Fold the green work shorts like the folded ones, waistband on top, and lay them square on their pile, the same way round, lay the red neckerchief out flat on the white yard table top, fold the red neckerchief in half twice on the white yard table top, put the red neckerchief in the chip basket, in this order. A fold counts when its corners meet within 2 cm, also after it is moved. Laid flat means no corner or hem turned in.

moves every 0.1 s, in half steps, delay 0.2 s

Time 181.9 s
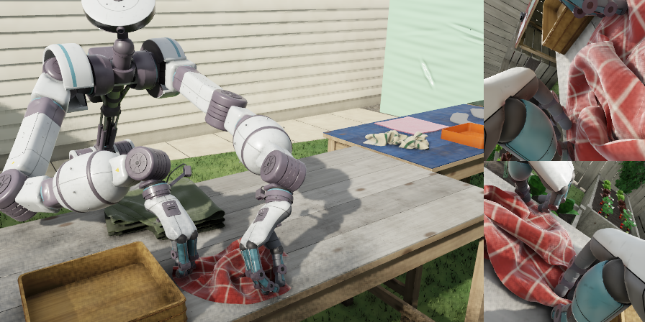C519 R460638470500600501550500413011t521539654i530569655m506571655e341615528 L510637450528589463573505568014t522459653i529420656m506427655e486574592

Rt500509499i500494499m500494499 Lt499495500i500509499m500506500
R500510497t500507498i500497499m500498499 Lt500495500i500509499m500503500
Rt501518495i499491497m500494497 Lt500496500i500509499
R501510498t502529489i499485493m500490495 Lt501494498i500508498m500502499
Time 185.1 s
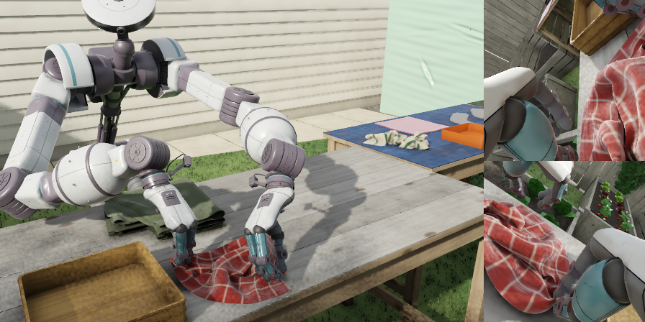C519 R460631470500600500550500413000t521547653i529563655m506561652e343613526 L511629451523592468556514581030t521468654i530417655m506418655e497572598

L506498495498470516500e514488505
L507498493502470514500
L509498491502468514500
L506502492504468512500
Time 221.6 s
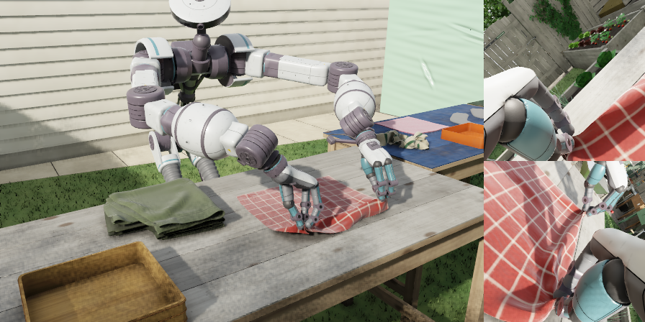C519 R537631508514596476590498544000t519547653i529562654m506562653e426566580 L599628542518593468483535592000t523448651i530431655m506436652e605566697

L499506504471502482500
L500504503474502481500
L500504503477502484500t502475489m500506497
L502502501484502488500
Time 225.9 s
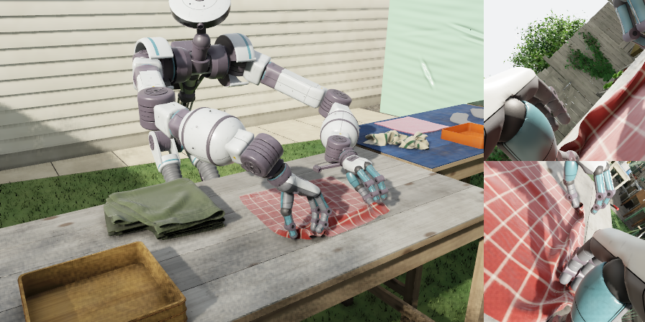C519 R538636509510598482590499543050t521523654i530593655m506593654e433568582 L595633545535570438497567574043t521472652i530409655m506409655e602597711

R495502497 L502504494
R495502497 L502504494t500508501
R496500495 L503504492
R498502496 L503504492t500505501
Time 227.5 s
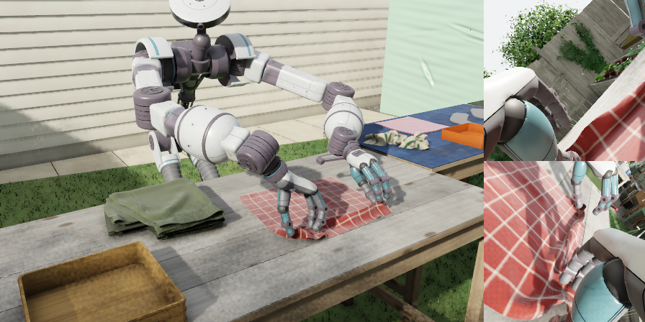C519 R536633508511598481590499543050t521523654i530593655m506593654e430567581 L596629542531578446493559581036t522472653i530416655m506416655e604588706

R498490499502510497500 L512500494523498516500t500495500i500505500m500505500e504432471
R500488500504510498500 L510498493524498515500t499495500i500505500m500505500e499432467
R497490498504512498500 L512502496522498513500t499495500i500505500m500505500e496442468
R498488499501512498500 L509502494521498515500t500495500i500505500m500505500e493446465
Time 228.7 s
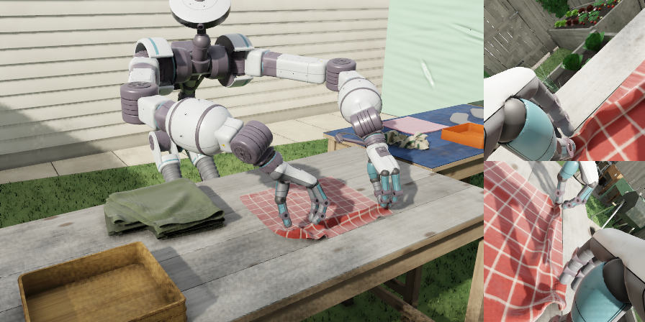C519 R535627507509598484598494520050t521523654i530593655m506593654e421563579 L601633541508599488477514596000t522452652i530433654m506431654e600561688

Lt500498499i500503499m500502499
L500500500t500501500i500499500m500499500
L500500500500500500500
L500500500t500501501
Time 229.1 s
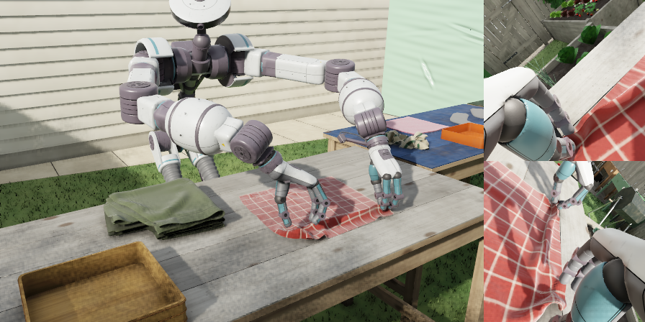C519 R535627507509599485598494517050t521523654i530593655m506593654e420562579 L601635541505600492476509597001t522453653i530432654m506432654e598561685

L500500500
L500500500502500501500
L502504497511500505500
L506508492521500512500
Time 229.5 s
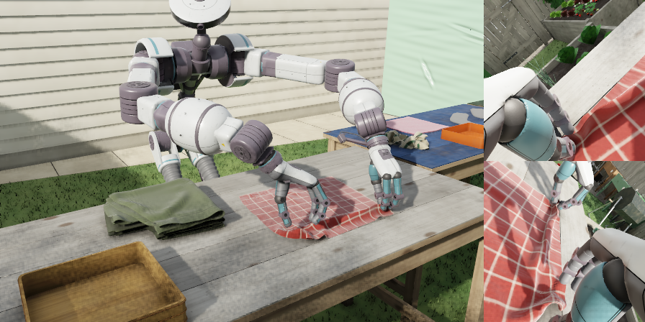C519 R535627507509598485598494517050t521523654i530593655m506593654e420562579 L601635541504600492476509597004t521454654i530430655m506430654e598561685

L504512488528500515500
L504512488528502515500
L501506491517502510500
hold
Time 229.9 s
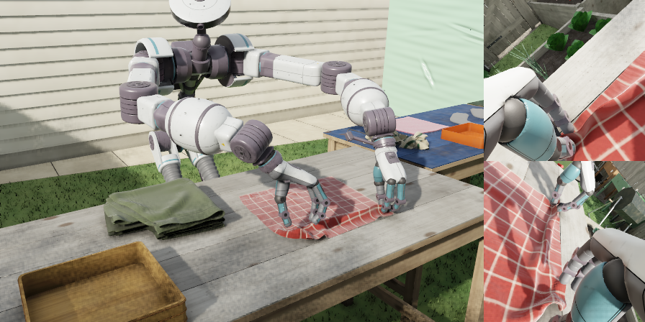C519 R535627507509598485598494517050t521523654i530593655m506593654e420562579 L601637541496600507476492597004t521454654i530429655m506430654e593562678

hold
hold
L500502500
L498504499
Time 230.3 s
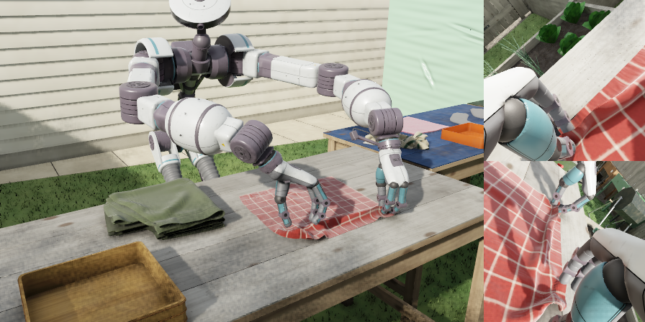C519 R535627507509598485598494517050t521523654i530593655m506593654e420562579 L601637540493599512477487596004t521454654i530429655m506430654e589563672

hold
L500502500
hold
hold
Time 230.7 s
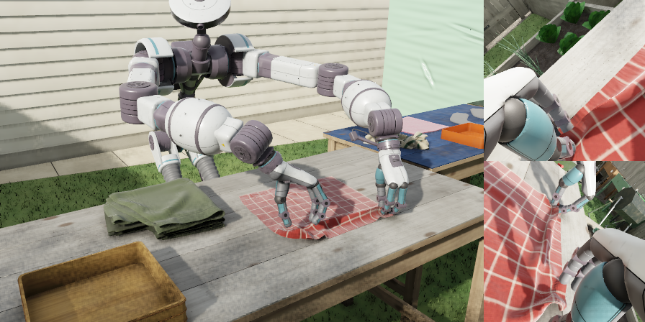C519 R535627507509598485598494517050t521523654i530593655m506593654e420562579 L601637540493599512477487596004t521454654i530429655m506430654e589563672

hold
L503502500
L507502497
L511504495497500498500
L516504492495500497500
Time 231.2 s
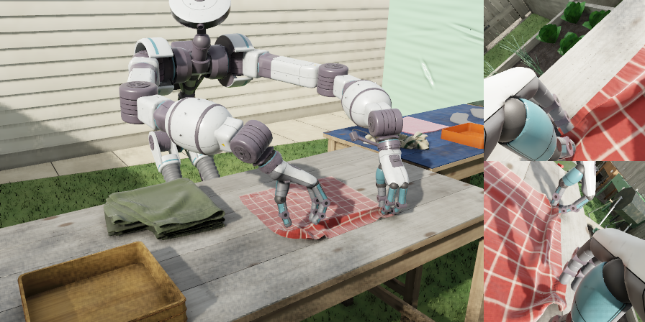C519 R535627507509598485598494517050t521523654i530593655m506593654e420562579 L602638540493599512477487596004t521454654i530430655m506430654e589563672

L520504492495498497500
L521504491495498497500
L520504489495500497500
L520504489495500497500
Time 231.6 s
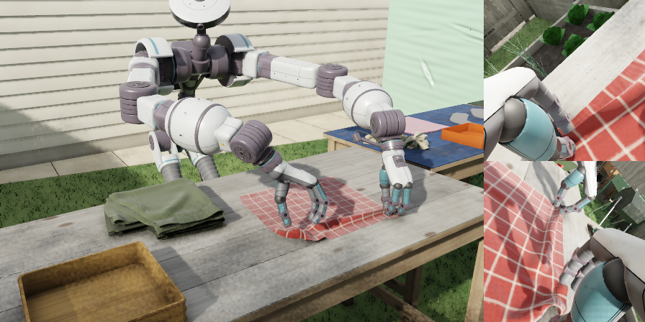C519 R535627507509598485598494517050t521523654i530593655m506593654e420562579 L605638539495599509476490597003t521454654i530431654m506430654e588564672

L521504491494500498500
L522504493492500497500
L522504493493500495500i500498501
L522502493493500495500
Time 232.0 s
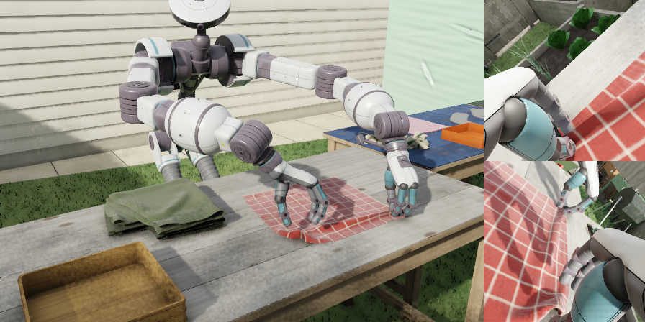C519 R535627507509598485598494517050t521523654i530593655m506593654e420562579 L609638536497600505477494597003t521454654i530431654m506430654e587565671

L521502491493500495500i500497501
L521504491493500495500
L520504492493500495500
L519502494493498495500
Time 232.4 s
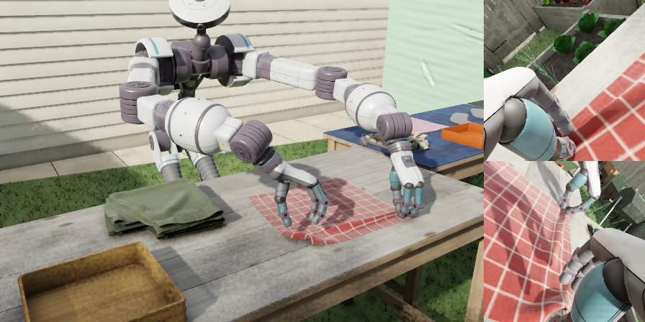C519 R535627507509598485598494517050t521523654i530593655m506593654e420562579 L613638535500600501476499597004t522454654i530430655m506430654e588566671

L518504496495498497500t499500499
L513504495497500498500i500501499
L508502496
L504502498498500499500i500501500
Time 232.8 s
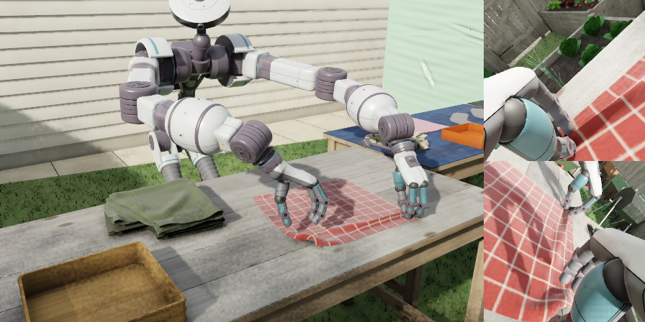C519 R535627507509598485598494517050t521523654i530593655m506593654e420562579 L616638533502600497476503597005t522454653i530428655m506430654e587567671

L503502500
hold
hold
hold
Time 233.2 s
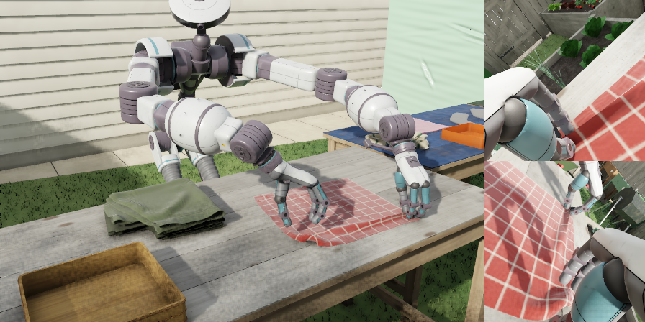C519 R535627507509598485598494517050t521523654i530593655m506593654e420562579 L617638533503600496476504597004t522454653i530429655m506430654e587567671

R501500498501508498500 L500498500t499500501
R503496500502518497500 L500492500498500499500
R503494500502528497500 L500484500
R504490498502534494500 L500476503497500500500
R506492499502536494500e473470496 L499472502497500500500t501500500
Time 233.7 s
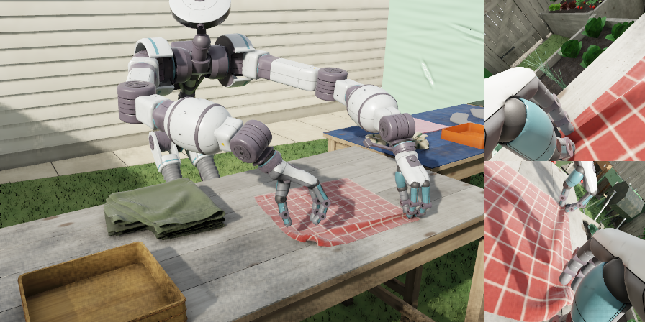C519 R535627507509599485599493509050t521523654i530593655m506593654e419562579 L617637533503600496476505597004t521455654i530429655m506430654e588567671

R507494497502538494500e481466496 L499474502
R508496496502538494500 L500474500498500499500
R508500496503538492500 L502476504498500499500
R508500496505536493500e500456500 L497478510
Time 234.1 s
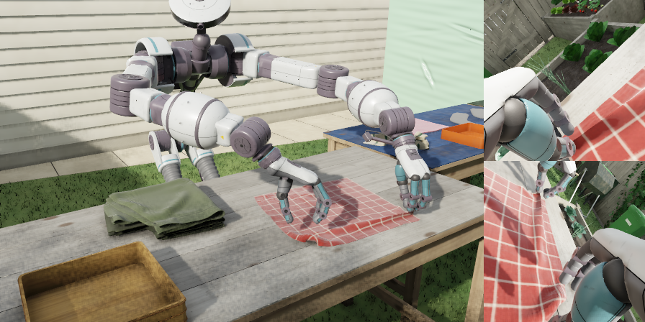C519 R536625506508599485598490484050t521523654i530593655m506593654e414556578 L617632533503600494476506597004t521454654i530429655m506430654e589565673

R507498497503536495500e507452500 L493480520497498500500
R508498496503538495500 L490480532497496500500
R510500497505538496500 L490478542
R510502497505538496500e527460504 L484478550500496500500e541474556
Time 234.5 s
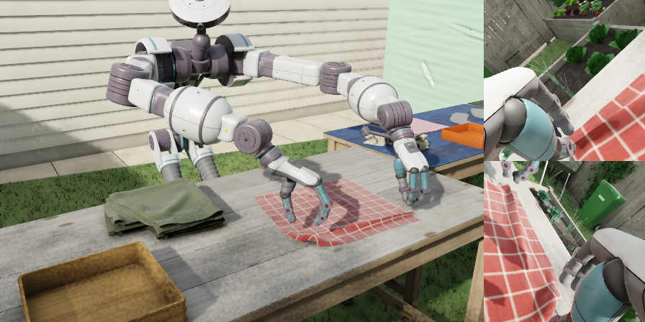C519 R538625506508599486590487459050t521523654i530593655m506593654e414549578 L616628535504600493475508597004t522455654i530429655m506430654e593562677

R509500494504538498500e530464506 L482478553e540472561
R507500493504538498500e531472505 L479480561498498499500e541476566
R509500494505538496500e529484504 L479482564497498500500e539484569
R510500493503538495500e528488505 L478486565499496502500e535486569
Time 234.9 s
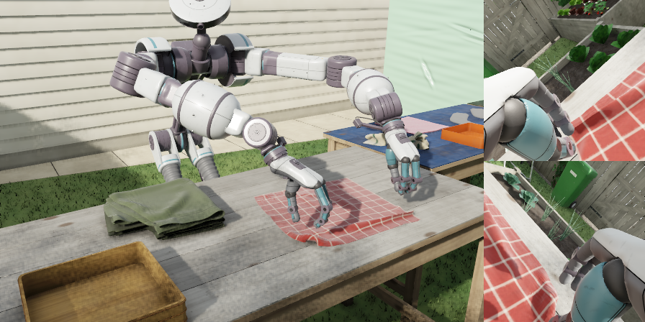C519 R540626505507599487576487436050t521523654i530593655m506593654e418541578 L613623545505600492473509596004t522455654i530429655m506430654e601558688

R511502495503538495500e531492505 L477490564e529490562
R507502493504538498500 L476494561500496500500e526492557
R507502493504538498500 L477496560e522494555
R509502494504538498500 L476498559502496501500e519496553
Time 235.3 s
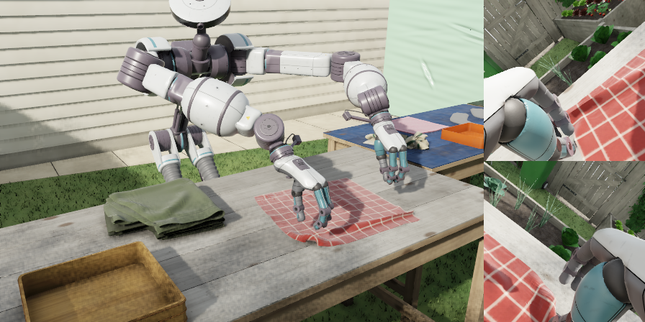C519 R541626503507599489556487418050t521523654i530593655m506593654e424539579 L609620559505599490471511595004t522455654i530429655m506430654e608555702

R509504494503538500500 L477500560e517496552
R508506496504538501500 L473504562502496501500e517498552
R508508496504538501500 L475504563e516500553
R508508496503538500500 L469504564500496503500e516502558
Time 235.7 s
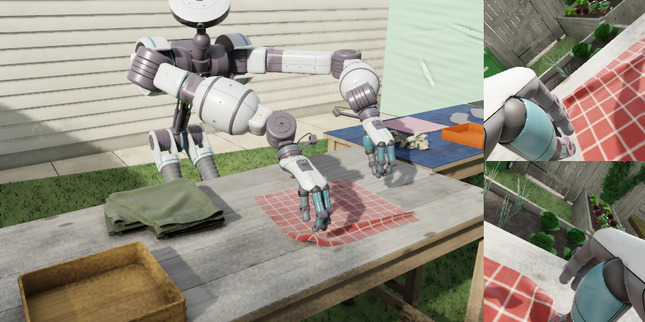C519 R543626502505599491533490406050t521523654i530593655m506593654e431539581 L604620571506599490468511594004t522455654i530429655m506430654e612554713

R508506496503538500500 L469504564e512500553
R505508496504538501500 L467510567502496501500e510502551
R508508496506538499500 L470510567e509502550
R508510496503534500500 L469514564502498501500e509506550
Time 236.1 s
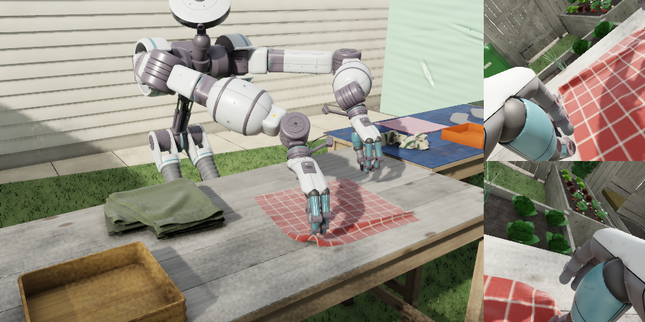C519 R544628501504600493507493400050t521523654i530593655m506593654e440541583 L598621584505599490466511593004t522455654i530429655m506430654e616554725

R505510496503530500500 L473512555502498501500e508502545
R504506498502524501500 L477510543502498501500
R502502497502516501500 L485506528
R501502498500508500500 L491504516
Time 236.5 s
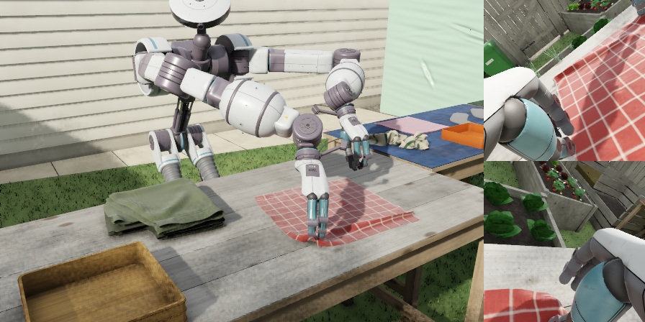C519 R545630501503600495484496401050t521523654i530593655m506593654e450544586 L592623596505599490464511593004t522455654i530430655m506430654e617555735

hold
hold
hold
hold
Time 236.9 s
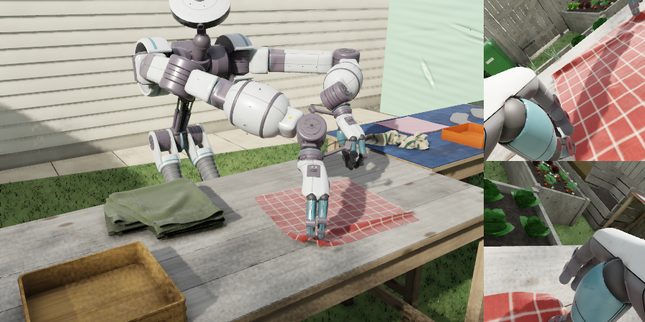C519 R545630501503600495478496402050t521523654i530593655m506593654e453546587 L591624599505599491464511593004t522455654i530430655m506430654e618555738

R500504500
R500514497502500501500
R499524494503500502500
R499528494503500502500
R497526493503500502500
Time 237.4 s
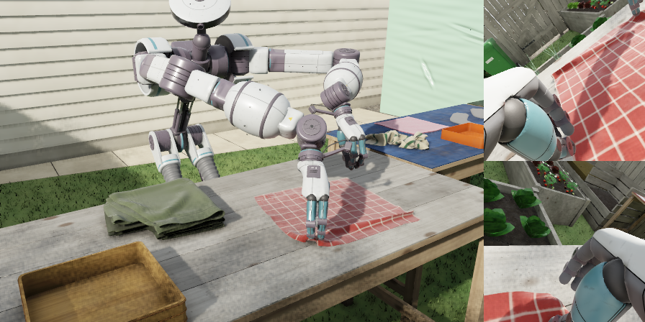C519 R545631500503600496478496402050t521523654i530593655m506593654e454547587 L591624599505599491464510593004t522455654i530429655m506430654e618555738

R497524493
R498520496502500501500
R500512500
R500506500
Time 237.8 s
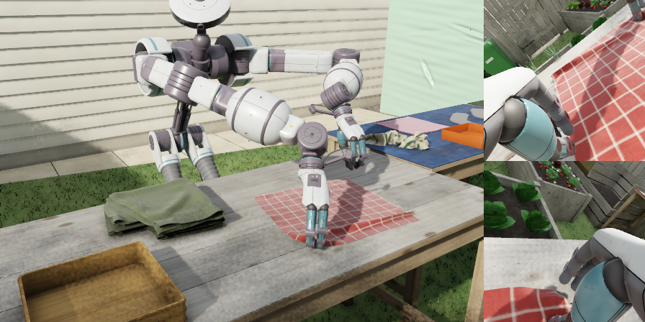C519 R545637499501600498478499402050t521523654i530593655m506593654e456551588 L591624599505599491464510593004t522455654i530429655m506430654e618555737

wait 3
R500508500t500500499
hold
R500506500
hold
hold
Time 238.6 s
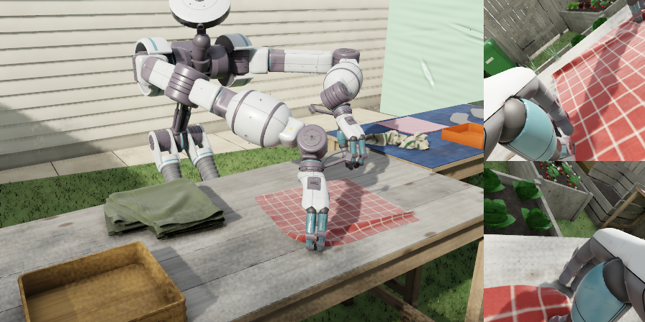C519 R544638499501600499478499402050t521523653i530593655m506593654e457553588 L591624599505599491464510593004t522455654i530429655m506430654e618555738

Rt500503501i500496500m500497501
Rt500504501i500494500m500496501
Ri500494500m500495500
Rt500505500i500494500m500494500
Rt500506500i500494500m500494500
Ri500494500m500495500
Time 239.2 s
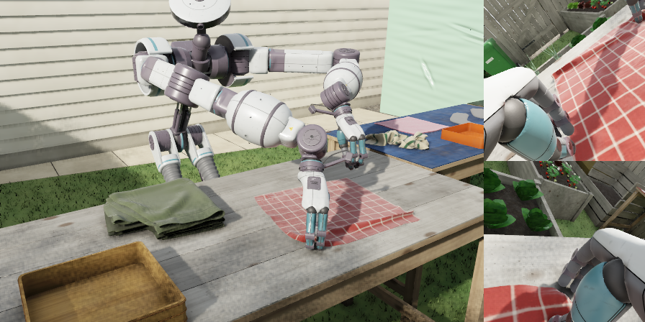C519 R544638499501600499478499402045t521524654i530588655m506590655e456552588 L591624599505599491464511593004t522455654i530429655m506430654e618555738

Rt500506500i500494500m500494500
Rt500507500i500494500m500494500
Rt500507500i500494500m500494500
Rt500508499i500494499m500494499
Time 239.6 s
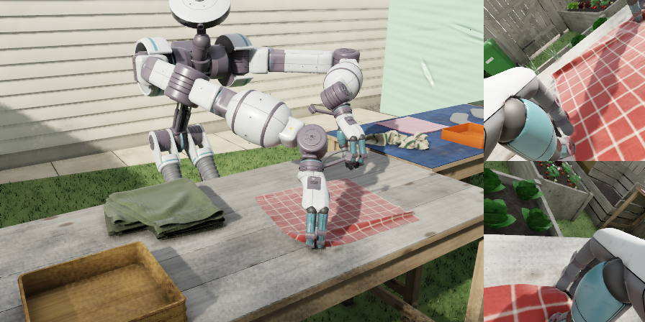C519 R545638499501600499478499402035t521527654i530581655m506583655e456552588 L591624599505599491464511593004t522455654i530429655m506430654e618555738

Rt500509499i500494500m500494500
Rt500508499i500495500m500495500
Rt500507499i500495500m500495500
Rt500507500i500494500m500494500
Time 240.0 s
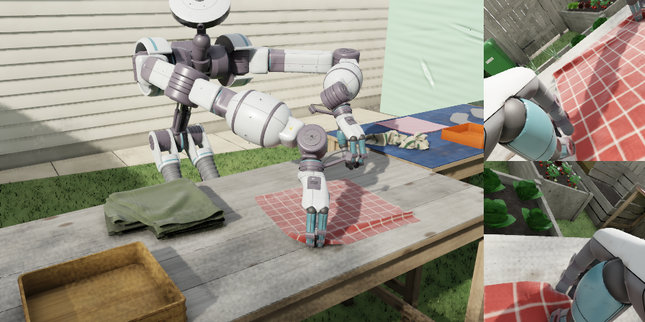C519 R545638499501600499478499402022t521532654i530574654m506575654e456552588 L591624599505599491464510593004t522455654i530429655m506430654e618555738

Rt500506500i500494500m500495500
Rt500507500i500494500m500495500
R500508497t501508499i500493499m500494499
Rt500509499m500494500
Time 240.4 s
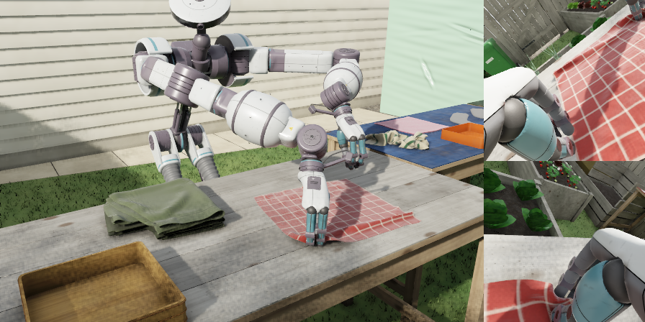C519 R545638499501600499479499402010t521537654i530567655m506569655e456552588 L591624599505599491464511593004t522455654i530429655m506430654e618555738

Rt500508499m500495500
Rt500508499
Rt500505499m500498499
R501506498t501515496i500491497m500494497
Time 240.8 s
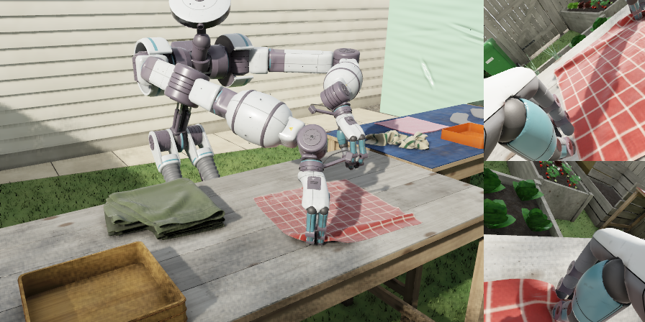C519 R545638499501600499478499402000t521542654i530562655m506563656e457552588 L591624599505599491464511593004t522455654i530429655m506430654e618555738

Rt503526491i499483493m501491495
Rt504534486i498478490m501489494
R498508499
hold
R500506500
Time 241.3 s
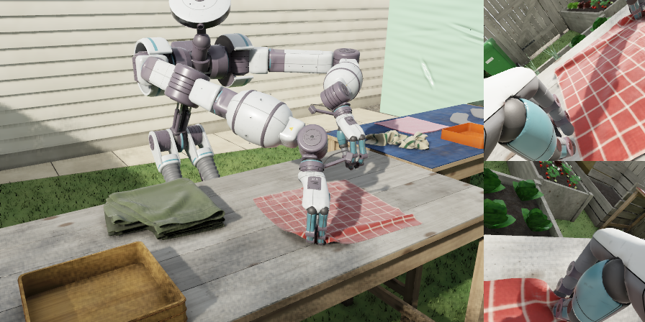C519 R545638499501600499478499402000t521544654i531562655m506559653e457553588 L591624599505599491464510593004t522455654i530429655m506430654e618555737

hold
hold
hold
R498508499
hold
hold
R500506500
hold
R500508500
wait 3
R500506500
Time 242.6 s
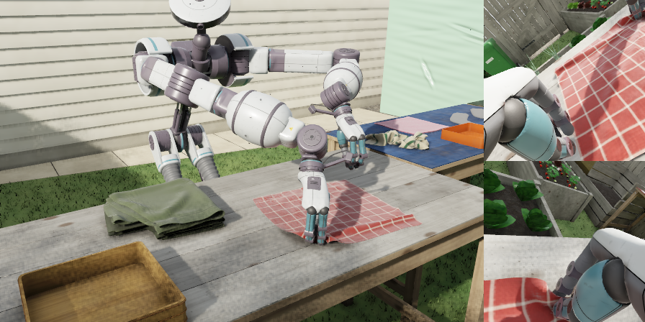C519 R545638499501600499478499402000t521545654i531562655m505557653e456553588 L591624599505599491464510593004t522455654i530429655m506430654e618555738

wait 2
R502490501493500503500
R501480506485500507500
R503470510477498508500e488474496
R502472514473498508500e485482494
R504476515468496507500e481496492
R503480517468496507500e481504492
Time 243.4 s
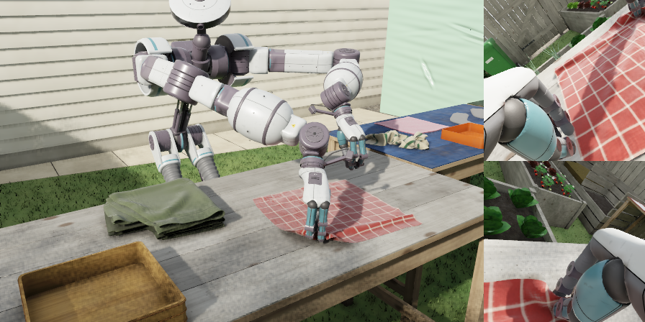C519 R545634500498599490479490403000t521545654i531562655m505557653e455549588 L591624599505599491464510593004t522455654i530429655m506430654e618555737

R503486517468496507500e487510494
R504490515467496506500e491516496
R504496515467496506500e498516499
R502502514468494507500e498522499
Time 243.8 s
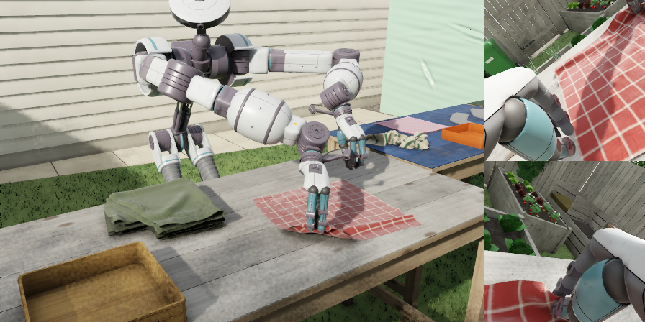C519 R545630502494595469482468407000t521545654i531562655m505557653e452549586 L591624599505599491464510593004t522455654i530429655m506430654e618555738

R504504512469494505500e496528499
R502504511468494504500e491538499
R500504510470494504500e494542498
R499506509475494504500e496532499
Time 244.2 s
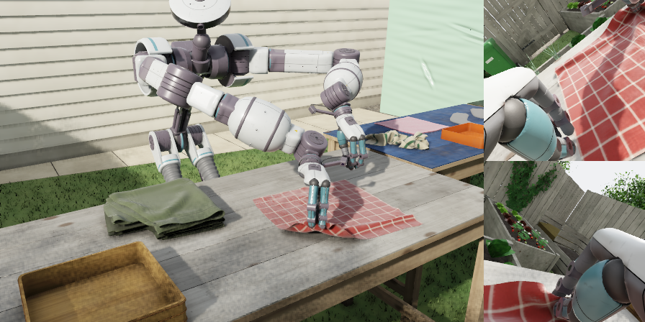C519 R546629504492585448487447416000t521545654i531562655m505557653e451553586 L591624599505599491464510593004t522455654i530429655m506430654e618555738

R499504504480496503500
R499504504486498502500
R500500503492498501500
hold
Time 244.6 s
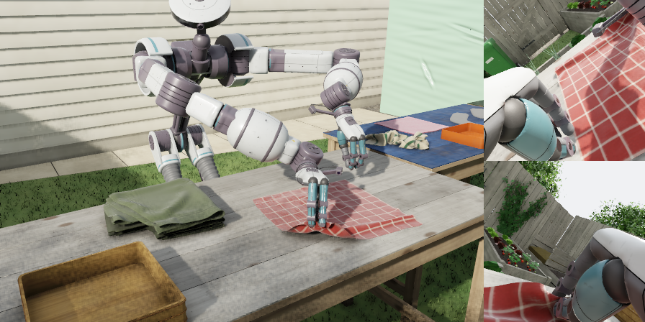C519 R546629505492574434492433426000t521545654i531562655m505557653e450559586 L591624599505599491464510593004t522455654i530429655m506430654e618555738

hold
hold
hold
hold
